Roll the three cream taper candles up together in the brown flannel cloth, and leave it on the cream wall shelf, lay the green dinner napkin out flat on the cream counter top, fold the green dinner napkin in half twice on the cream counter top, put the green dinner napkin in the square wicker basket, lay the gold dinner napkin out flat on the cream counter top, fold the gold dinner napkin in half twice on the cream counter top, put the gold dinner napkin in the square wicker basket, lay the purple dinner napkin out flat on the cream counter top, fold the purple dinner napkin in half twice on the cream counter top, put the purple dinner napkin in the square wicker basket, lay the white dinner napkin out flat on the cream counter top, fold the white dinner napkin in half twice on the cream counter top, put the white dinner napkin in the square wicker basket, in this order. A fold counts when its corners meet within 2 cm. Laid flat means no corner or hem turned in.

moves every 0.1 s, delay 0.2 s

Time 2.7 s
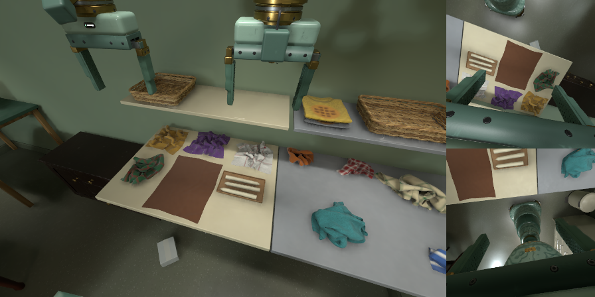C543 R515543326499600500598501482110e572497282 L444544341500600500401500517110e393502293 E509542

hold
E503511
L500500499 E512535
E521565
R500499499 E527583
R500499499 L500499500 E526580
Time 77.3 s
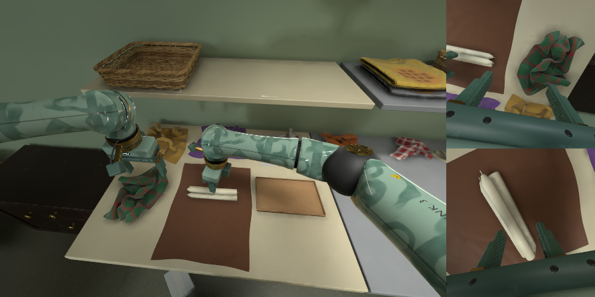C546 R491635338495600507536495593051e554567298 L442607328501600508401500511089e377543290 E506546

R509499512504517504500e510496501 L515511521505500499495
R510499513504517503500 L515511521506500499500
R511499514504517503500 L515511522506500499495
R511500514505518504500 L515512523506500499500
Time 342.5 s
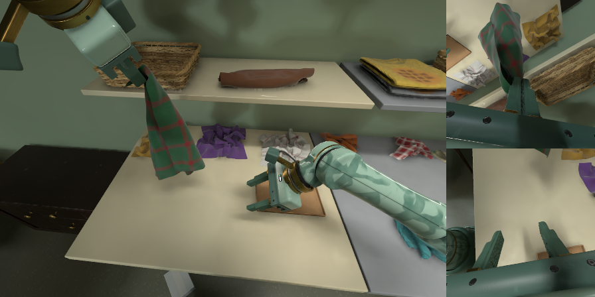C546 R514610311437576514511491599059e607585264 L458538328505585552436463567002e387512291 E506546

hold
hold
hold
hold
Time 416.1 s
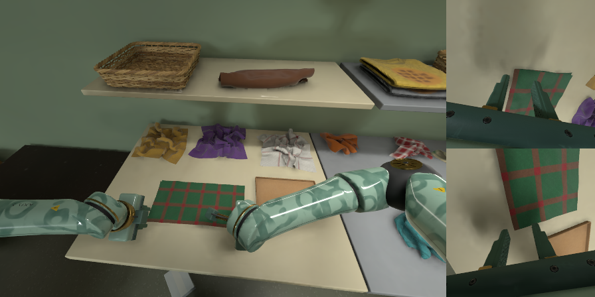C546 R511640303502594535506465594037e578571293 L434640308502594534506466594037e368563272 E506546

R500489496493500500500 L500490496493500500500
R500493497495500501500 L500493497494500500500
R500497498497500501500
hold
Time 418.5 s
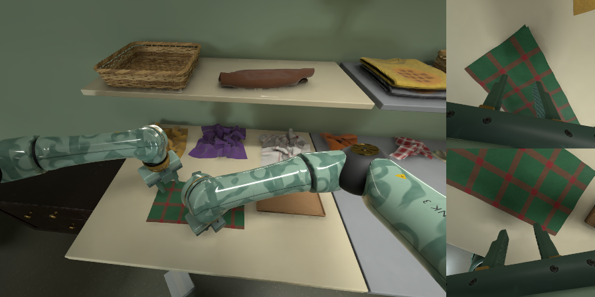C546 R488634303502598517583488554042e558567298 L451633332501600506579496561042e388561297 E506546

R485505505500516503500 L524506509499518501500
R485505505500516503500 L524507509499518500500e523504512
R486505506501515503500 L523508508500518500500
R487505506501514503500 L522508507500517501500
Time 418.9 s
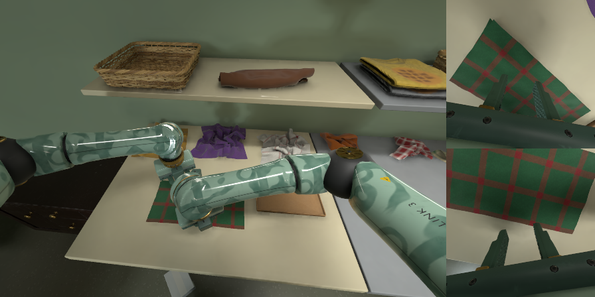C546 R482636306502599517595493532042e551569297 L461635337501600503593498538042e398564303 E506546

R488505505500514503500 L521507506499516501500
R490505505500513503500 L518506505499515500500
R491504504501512502500 L515505504500514500500
R494502503501511502500 L511503503500512500500
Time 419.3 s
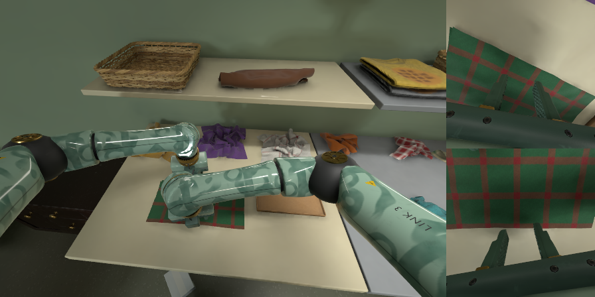C546 R476639308502599517599496510042e546570296 L470639340500600501599500512042e408567307 E506546

R496501501500509502500 L507502501500510500500
R498500501500505501500 L503501500500506500500
R499500500
L500499500
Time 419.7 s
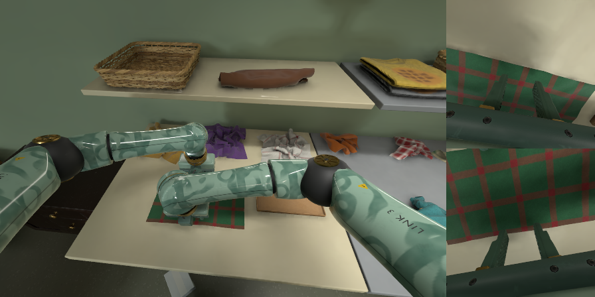C546 R473640310502599517600499493042e543571296 L475641341500600500600500494042e414569308 E506546

hold
R501500499 L500500500
R501504499 L499504501
R501509500 L498510502
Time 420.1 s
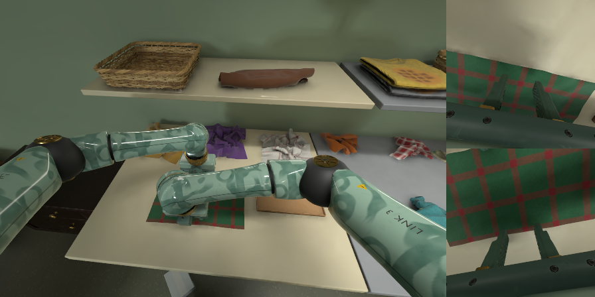C546 R473640310502598517600499492042e542571295 L475641341500600500600500492042e414569308 E506546

R502513500 L497514502
R502514500 L497515502
R501512499 L498512502
R500510499 L500509500
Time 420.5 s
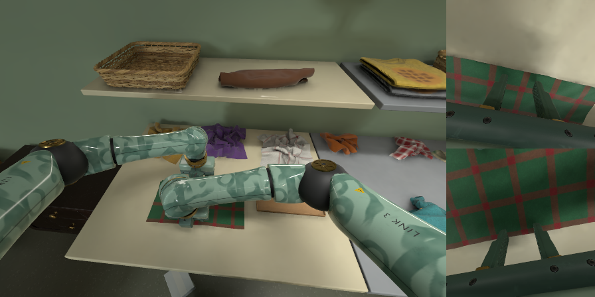C546 R474645310502599517600499492042e542573295 L474646342500600500600500492042e414571307 E506546

R500507500 L500506500
R500504500 L500505499
R500502499
hold
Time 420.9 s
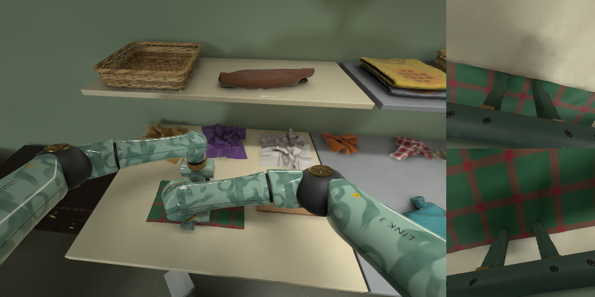C546 R474649310502598517600499492042e542576293 L474650343500600500600500492042e415573307 E506546

hold
R500500500500500500490 L500501500500500500490
R500500500500500500490 L500501500500500500490
R500500500500500500504
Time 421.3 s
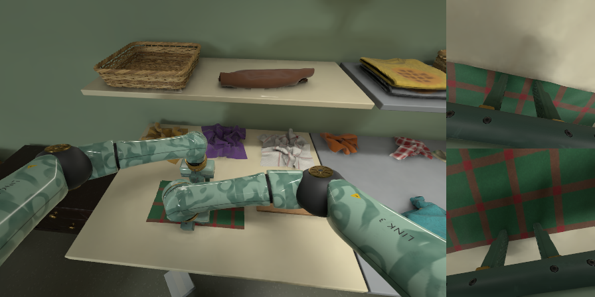C546 R474649310502598517600499492041e542576293 L474650343500600500600500492042e415574307 E506546

L501501499500500500504
hold
hold
R500500500500500500492 L500501499499500500492
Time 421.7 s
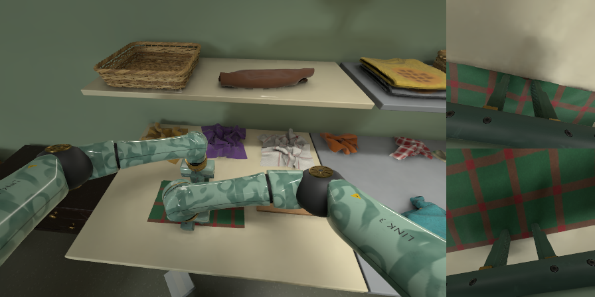C546 R474649310502598517600500492036e542577293 L474650343500600501600500492037e416574307 E506546

hold
hold
R501500500500500500503
R501500500500500500496 L500501500500500500495
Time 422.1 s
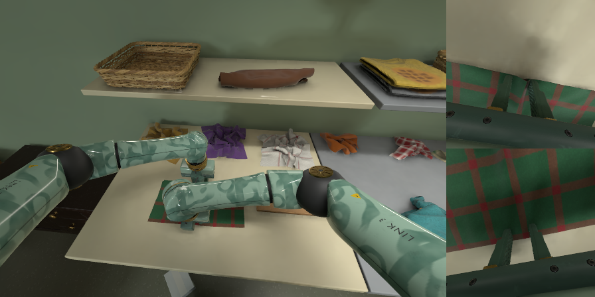C546 R474649310502598517600500492028e542576293 L474650343500600500600500492029e416573307 E506546

hold
hold
hold
R500500499500500500493 L500501499500500499494
hold
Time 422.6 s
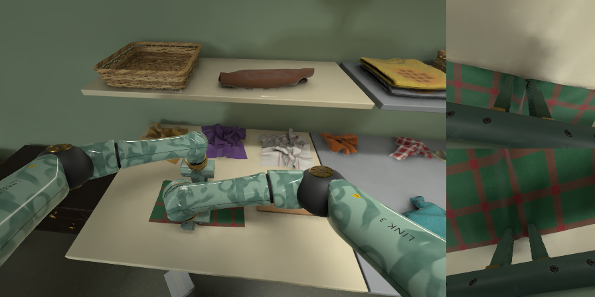C546 R474649310502598517600500492024e542577293 L474650343500600500600500492024e416573307 E506546

R500500500 L500501499500500500500
hold
R500500500500500500495 L500501500500500500495
hold
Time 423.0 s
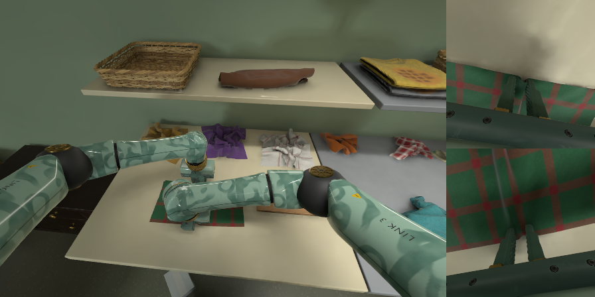C546 R474649310502598517600500492017e542577293 L474650343500600500600500492018e416574307 E506546

hold
hold
R500500500500500500496 L500501499500500500496
hold
hold
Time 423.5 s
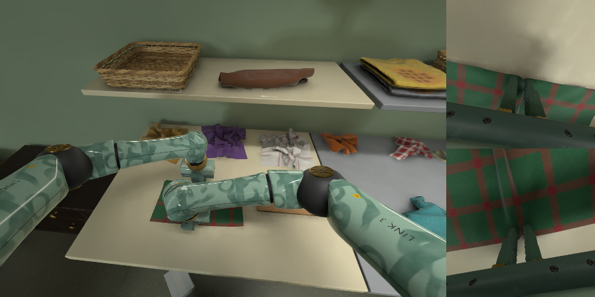C546 R474649310502598517600500492013e542577293 L474650343500600500600500492013e416574307 E506546

hold
R500500499500500500495 L500501500500500500495
hold
hold
hold
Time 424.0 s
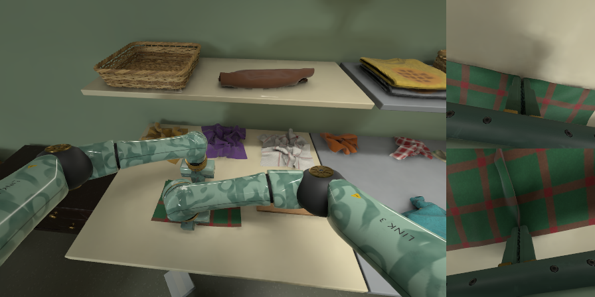C546 R474649310502598517600500492002e542577293 L474650343500600500600500492003e416574307 E506546

hold
hold
R500498499 L499499499500499500500
R500496497500499500500 L499496498
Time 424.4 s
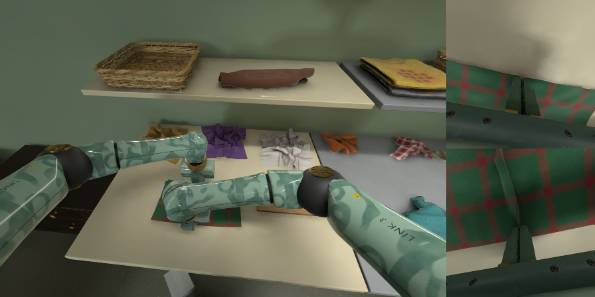C546 R474649310502598517600500492002e542577293 L474650343500600500600500492003e416574307 E506546

R500492496 L499492497500499500500
R500489494500499500500 L499488495500499500500
R500486493500498500500 L499485494500498500500
R500485494 L499484494
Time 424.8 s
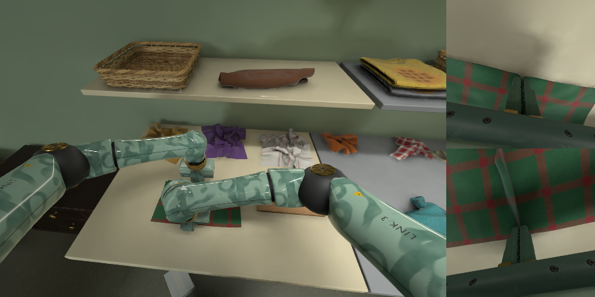C546 R474646309502598517600500493002e543576294 L474648342500600500600500493003e415573307 E506546

R500485495500499500500 L498485495500498501500
R501485496500498500500 L498485495500497500500
R502485498500496500500 L498485495500496500500
R502484499500493499500 L497484495500494500500
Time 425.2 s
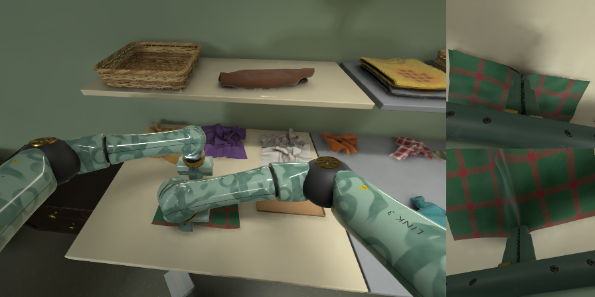C546 R474640307501598518600500496002e544572295 L473641339500600500600500496003e412569307 E506546

R503484499500492499500 L495483496500492499500
R503483500500491499500 L494483495500491499500
R504482500500491499500 L494482495500491499500
R505482499500490499500 L493481495500491499500
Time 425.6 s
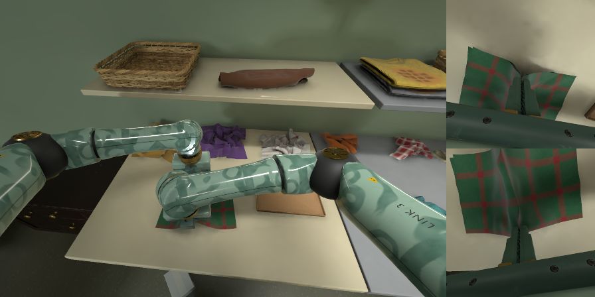C546 R475633306500598518600499506002e546568297 L472634337501600501600499506003e408565307 E506546

R506481500500490499500 L492481495499490499500
R506482500500489498500 L491482496499489499500
R506482500500489498500 L491482497500488499500
R506483500500489499500 L491483497500489499500
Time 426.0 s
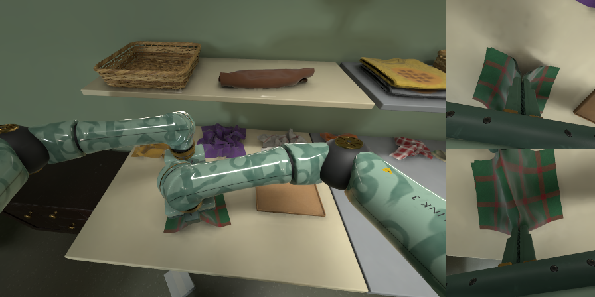C546 R477625306498598518598498521002e549563299 L468626336503600501598497521003e403561306 E506546

R505485500500489499500 L492485497500489499500
R505486499500488498500e506496501 L492486498500488500500
R505488500501489498500 L492488498500489499500
R505490500501489499500 L492490499500489499500
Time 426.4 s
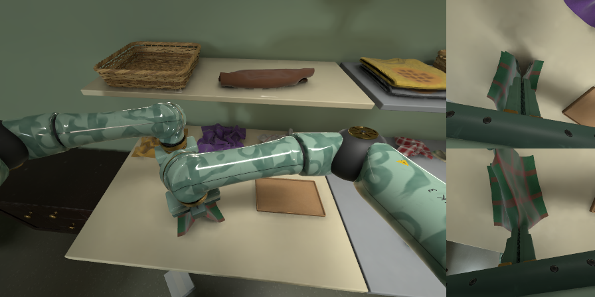C546 R479618306497598518593496537002e552559300 L465619335504600502593495537003e397556305 E506546

R504492502501488499500 L494492500501488499500
R504493505501486499500 L494492502501486499500
R504494509502485498500 L494493503502485499500
R505494513502485498500 L494494504502485499500
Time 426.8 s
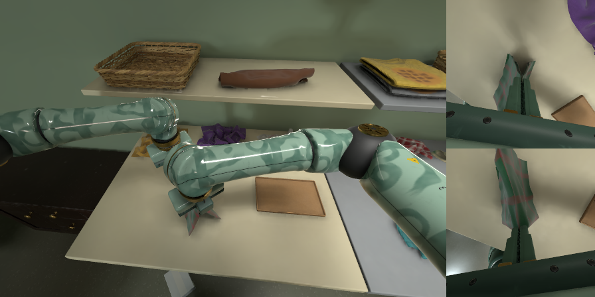C546 R481614307495598519584494553002e555558301 L462615335505600504584494553003e394553303 E506546

R505494517502485499500 L494494504502485498500
R505494520502484499500 L494494505502484498500
R505494522503484498500 L494494505503484499500
R506494524503484498500 L494494505503484499500
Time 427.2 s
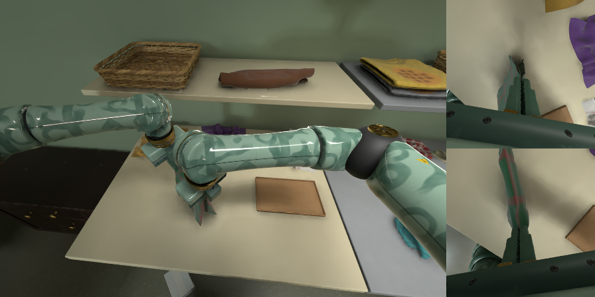C546 R484612313493598520570490571002e559558300 L459613336506599508570490571003e391551302 E506546

R506495525503484499500 L495495505502484499500
R505495526502484499500e506508498 L495495505502484498500
R505496525502484499500 L495495505502484498500
R504496524503485499500 L495496505502485499500
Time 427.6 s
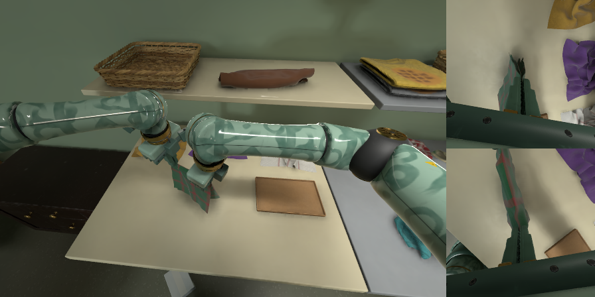C546 R486609324490597521550486585002e562559300 L457610339505599513550486585003e389549301 E506546

R504496523503486499500 L495496505502486499500
R504497521503486498500 L496496505502486499500
R503497518502487499500 L497497504502487499500
R502497514502488499500 L498498503502488499500
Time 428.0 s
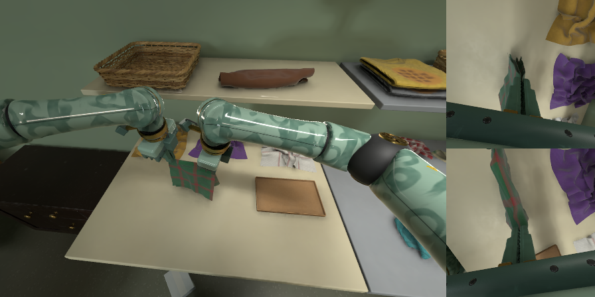C546 R488608334487597522530483594002e563561299 L454609341504598517530482594003e388547300 E506546

R502498510502490499500 L498498501502490499500
R501499506502492499500 L498499501501492499500
R500499502501495500500 L499499500500495499500
L500499500500498500500
